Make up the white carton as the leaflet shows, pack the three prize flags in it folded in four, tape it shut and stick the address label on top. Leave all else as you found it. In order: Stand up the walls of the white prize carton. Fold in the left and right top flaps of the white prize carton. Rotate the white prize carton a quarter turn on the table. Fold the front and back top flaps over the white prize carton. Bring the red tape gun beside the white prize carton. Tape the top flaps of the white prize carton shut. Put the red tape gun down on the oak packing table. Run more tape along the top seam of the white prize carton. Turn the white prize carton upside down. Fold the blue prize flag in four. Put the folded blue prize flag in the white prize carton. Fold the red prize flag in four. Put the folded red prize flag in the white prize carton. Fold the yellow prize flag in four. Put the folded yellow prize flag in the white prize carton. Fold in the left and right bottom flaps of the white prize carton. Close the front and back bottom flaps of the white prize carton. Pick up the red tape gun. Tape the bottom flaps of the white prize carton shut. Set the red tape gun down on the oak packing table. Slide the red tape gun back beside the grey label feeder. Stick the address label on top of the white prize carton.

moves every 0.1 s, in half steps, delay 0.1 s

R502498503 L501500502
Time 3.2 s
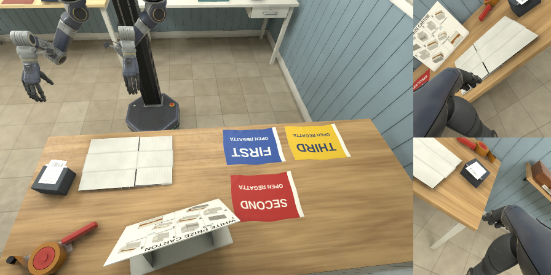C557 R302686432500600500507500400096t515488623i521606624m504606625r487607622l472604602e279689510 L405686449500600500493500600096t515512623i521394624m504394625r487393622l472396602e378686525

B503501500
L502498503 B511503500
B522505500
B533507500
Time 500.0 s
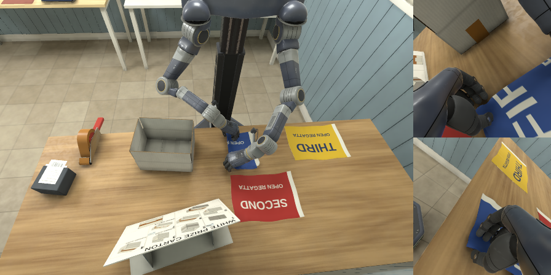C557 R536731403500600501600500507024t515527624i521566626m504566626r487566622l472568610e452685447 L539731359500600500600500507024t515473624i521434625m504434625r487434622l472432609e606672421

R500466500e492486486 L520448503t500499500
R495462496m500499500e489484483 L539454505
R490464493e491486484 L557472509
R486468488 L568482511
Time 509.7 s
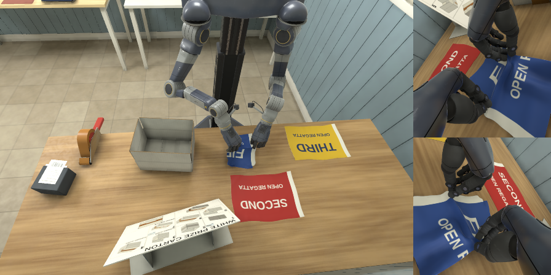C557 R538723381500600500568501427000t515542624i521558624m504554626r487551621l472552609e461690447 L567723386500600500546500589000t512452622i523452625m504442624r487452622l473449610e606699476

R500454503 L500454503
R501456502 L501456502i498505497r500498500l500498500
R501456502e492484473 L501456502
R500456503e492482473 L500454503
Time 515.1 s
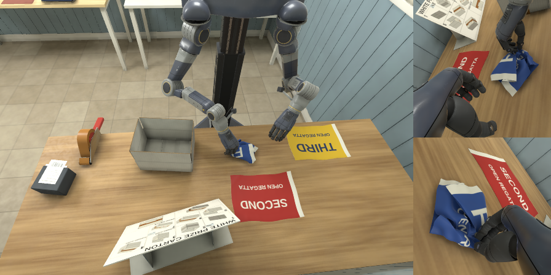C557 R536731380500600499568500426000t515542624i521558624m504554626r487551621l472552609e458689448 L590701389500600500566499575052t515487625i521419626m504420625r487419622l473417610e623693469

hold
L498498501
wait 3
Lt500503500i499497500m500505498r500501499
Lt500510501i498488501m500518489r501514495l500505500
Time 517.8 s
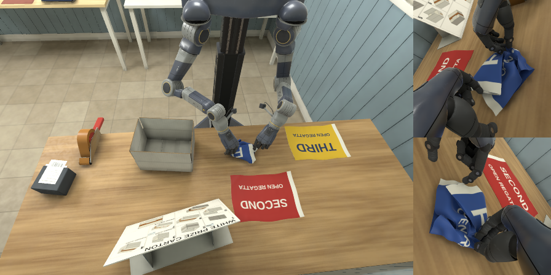C557 R536731380500600499568500426000t515542624i521558624m504554626r487551621l472552609e458689448 L574726384501600501566499575036t515489624i515419625m506457575r490460566l478461560e612697473

Lt500497500i500505500
Lt500496500i500504500
Lt500496500i500504500
Lt500496500i500504500
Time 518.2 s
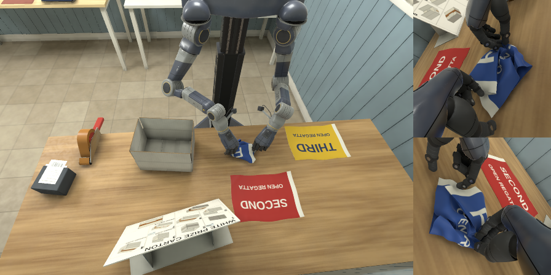C557 R536731380500600499568500426000t515542624i521558624m504554626r487551621l472552609e458689448 L573730384500600500566499575029t515485624i515425625m506457574r490460566l478461560e610698475

Lt500496500i499504500
L500500503t500496500i499504500
L500510503t500496500i500504500
L500520500t500496500i500505500
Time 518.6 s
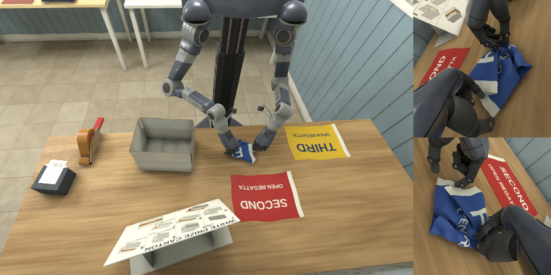C557 R536731380500600499568500426000t515542624i521558624m504554626r487551621l472552609e458689448 L573730384500600500566499575022t515480624i515429625m506457574r490460566l478461560e610698475

L500516500t500496500i500505500
Lt500496500i500505500
Lt500496500i500505500
Lt500496500i500505500
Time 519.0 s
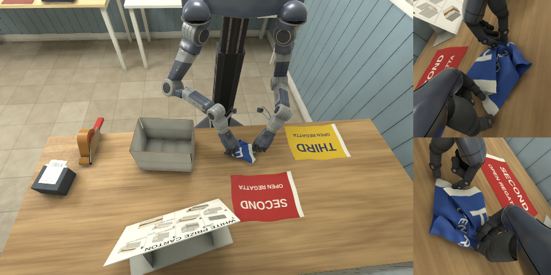C557 R536731380500600499568500426000t515542624i521558624m504554626r487551621l472552609e458689448 L573733384500600500566500575015t515475624i515434625m506457574r490460566l478461560e609698475

Lt500495500i501505500
L501504504t500495500i501506500
Lt500496500i501506500
Lt500496500i501506500
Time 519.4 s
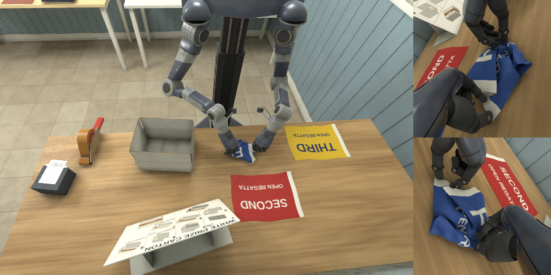C557 R536731380500600499568500426000t515542624i521558624m504554626r487551621l472552609e458689448 L573733384500600500566500575007t515470624i516439626m506457574r490460566l478461560e609698475

L501502504t500496500i500504500
Lt500495500
L500500510t500499500i500503499
L498500524t500495498i501509497m500500499r500500499l501500499
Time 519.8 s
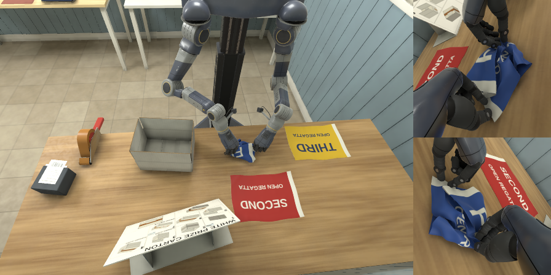C557 R536731380500600499568500426000t515542624i521558624m504554626r487551621l472552609e458689448 L573732384500600500566500575000t515465624i516443626m506457574r490460566l478461560e609698475

L495500534t500490497i502514496m500500497r500500497l501500497
L494498535t501489497i502512496
L493498533t501491497i502509496m501500497r500500497l501500497
L493500533t500501501i499494501m500500502r500500502l500500502
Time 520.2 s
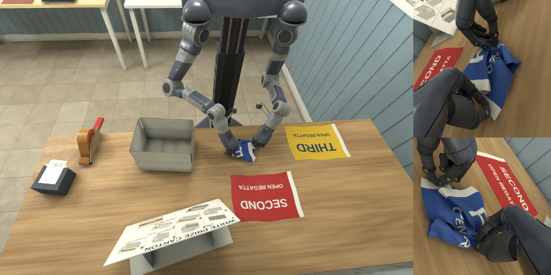C557 R536731380500600499568500426000t515542624i521558624m504554626r487551621l472552609e458689448 L572732391500600500566500575000t515461623i517451624m506457572r490460563l479461557e597699482

L494500535m500500503r500500502l500500502
L494500535
L494502535r500500502l500500501
L495502534r500500501
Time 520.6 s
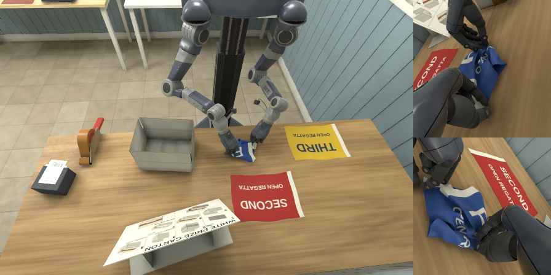C557 R536731380500600500568500426000t515542624i521558624m504554626r487551621l472552609e458689448 L571733398500600500566500575000t515462624i516445625m506457574r490460565l479461559e579697489

L495502534
L493504533
L493504533
L494504535i500499500
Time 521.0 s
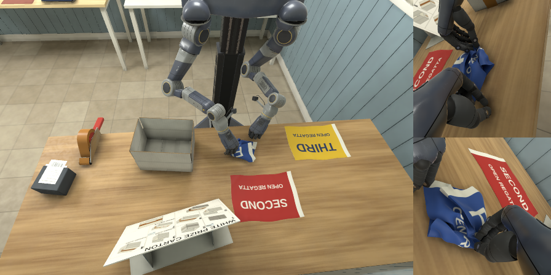C557 R536731380500600500568500426000t515542624i521558624m504554626r487551621l472552609e458689448 L569733405500600500566500575000t515462624i516445625m506457574r490460566l479461559e568693495

L496506528
Lt500501500
hold
hold
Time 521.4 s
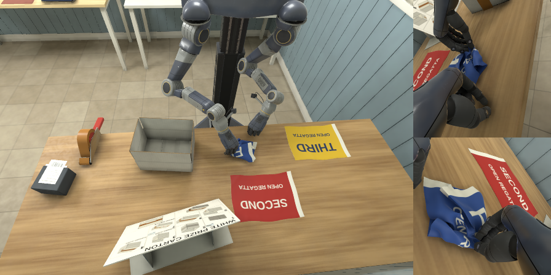C557 R536731380500600499568500426000t515542624i521558624m504554626r487551621l472552609e458689448 L569733409500600500566500575000t515462624i516444625m506457574r490460566l479461559e563690499

L503480500t500511500i499490500
L508456494502496499500t500519500i499483500
L519452478500488500500t500513500i499487500
L525462466501484502500t500505500i499495500e532520466
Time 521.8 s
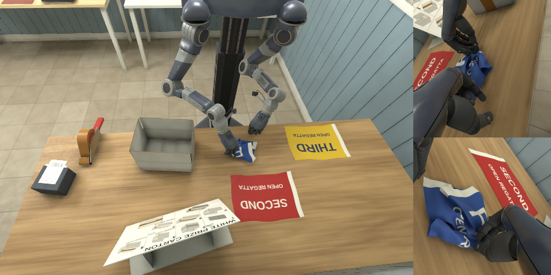C557 R536731380500600499568500426000t515542624i521558624m504554626r487551621l472552609e458689448 L570727408501600500564499577016t515475624i515432625m506457574r490460566l479461559e565691498

L530468460501482502500e541522461
L531470459498480501500i500501500e558524464
L530468460498480501500e576526465
L528470464500482500500
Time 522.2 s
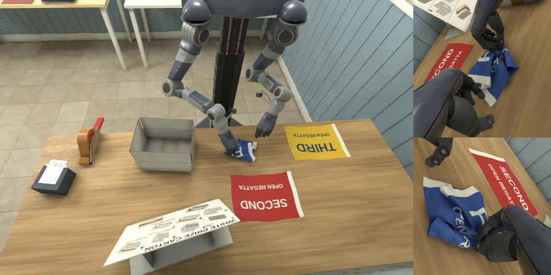C557 R536731380500600500568500426000t515542624i521558624m504554626r487551621l472552609e458689448 L576720399500600501552499585018t515476624i515430625m506457574r490460566l479461559e575696490

L517484479500488500500
L506496495
L498498501
hold
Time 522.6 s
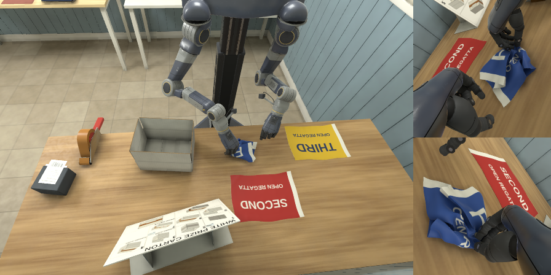C557 R536731380500600499568500426000t515542624i521558624m504554626r487551621l472552609e458689448 L579717395500600501546499589018t515476624i515430625m506457574r490460566l479461559e588699485

hold
hold
Rt501507497i500499499m500499498r500505501l499505501
Rt500493499i500506500m500509499r500512501l499513501
Rt500483500i500511501m500512499r500515501l500516500
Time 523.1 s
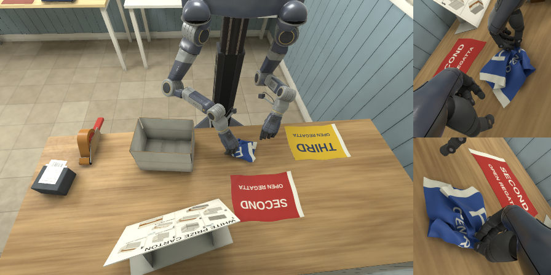C557 R536731380500600499568500426000t515542624i521558624m504554626r487552622l472554609e458689448 L579717395500600501546499589018t515476624i515430625m506457574r490460566l479461559e588699485

Rt500480501i500511501m500514500r501510499
Rt500487501r500509499l501508500
Ri500502500
hold
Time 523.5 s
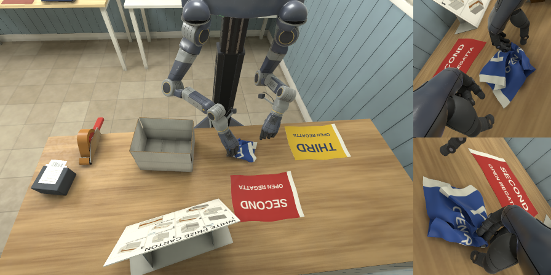C557 R536731380500600499568500426030t515525625i521570625m504569625r488567621l472570609e458689448 L579717395500600501546499589018t515476624i515430625m506457574r490460566l479461559e588699485

hold
hold
R500496503
R500480503
R500460503
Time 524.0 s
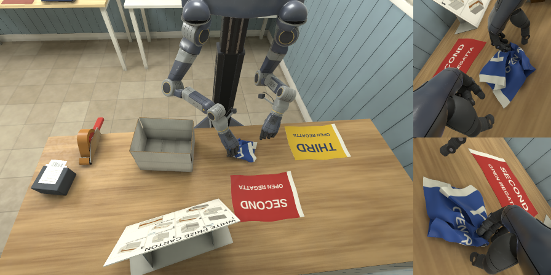C557 R536730380500600499568500426032t515523625i521570625m504570625r487570621l472572610e458689448 L579717395500600501546499589018t515476624i515430625m506457574r490460566l479461559e588699485

R504444512
R507442520
R507462515
hold
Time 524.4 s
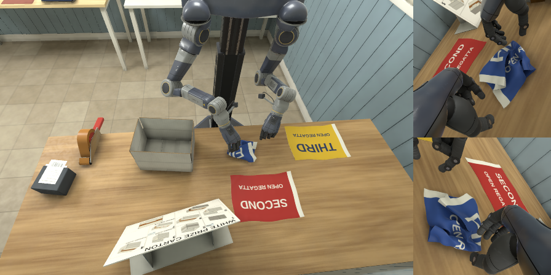C557 R537719383500600499567499426032t515523625i521570625m504570625r487570621l472572610e457687445 L579717395500600501546499589018t515476624i515430625m506457574r490460566l479461559e588699485

hold
hold
Rt500499500i500502501m500499500
Rt499492501i499511502m500492496r501495498l500499499
Rt499479502i497523502m501478478r501482486l503486495
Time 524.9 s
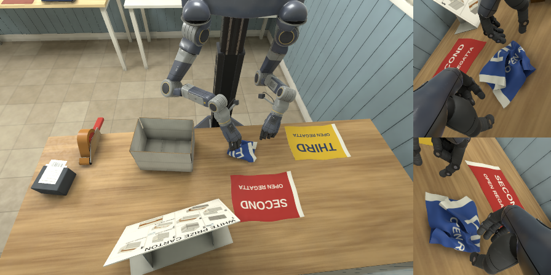C557 R537718383500600499568500426032t515523625i521570625m504570625r487570621l472572610e457687445 L579717395500600501546499589018t515476624i515430625m506457574r490460566l479461559e588699485

Rt500471499i495529498m502478463r502471467l506473481
Rt501474497i496523496m503485459r502478457l507470460
Rm502497476r501490462l502483459
Rm500497490r501499479
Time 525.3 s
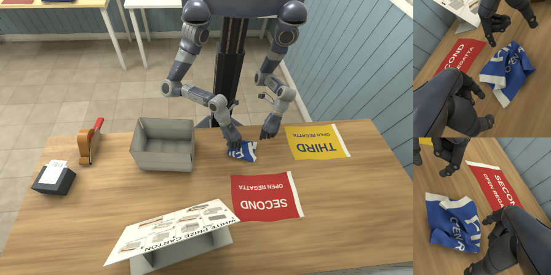C557 R537718383500600499568500426063t515495625i516601625m506545587r489541588l478543588e457687445 L579717395500600501546499589018t515476624i515430625m506457574r490460566l479461559e588699485

Rm500499495l500500492
Rl501500498
Rt500507501i500492501r500500499l501500497 Lt500497500i500503500
R507502510500494500500t500516501i500484501 L494506499500494500500t500496499i500504499
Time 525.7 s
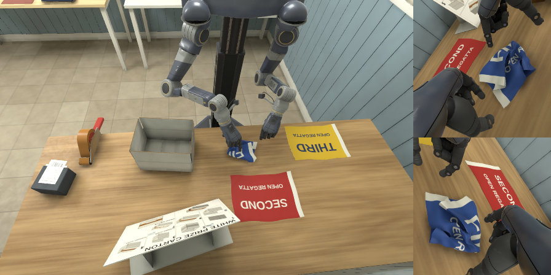C557 R537718383500600499568500426071t515488623i516605624m506543575r490540567l479538562e457687445 L579717395500600501546499589018t515476624i515430625m506457574r490460566l479461559e588699485

R513508517500488500500t500515501i500484501 L489512496500488500500t500498500i500502500
R517512522500486500500t500512500i500487500 L486514495500486500500t500497499i500503499
R517512522500486500500t500512500i500486500 L486514495500486500500t500500501i500501500
R519512521500486500500t500514500i500487500 L486514495500486500500t500497500i500503500
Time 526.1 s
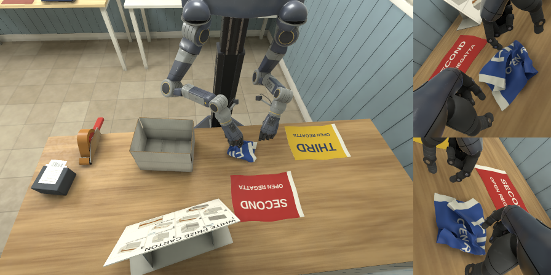C557 R540720386500600500574500432043t515506624i516585625m506543575r490540566l479539559e457687445 L577720393500600501538499593012t515473624i515433625m506457574r490460566l479461559e583698486

R519514521500486500500t500512500i500488500 L486516495499486498500t500501501i500500501e469494509
R519512521500484500500t500510500i500489500 L486516495499486498500t500501500e466492508
R517512522500486500500t500509500i500496500 L485514494500486500500
R517512522500486500500t500507500i500496500 L487514493500486500500
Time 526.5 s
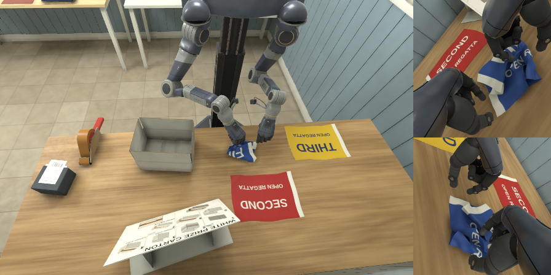C557 R544723390500600500581500441021t515521625i516569625m506543574r490540566l479539559e458687445 L574723392500600501527499596013t515473624i516433626m506457574r490460566l479461559e577697488

R516510521500486500500t500502499i500495499m500500499r500500499e497494492 L488514494497486500500
R510506513500492500500t500501500i500498500m500501500r499500500 L493508498498490501500
R504502505t500504499i500497499r500500499
Rt500501500i499501500m500500501r500500501
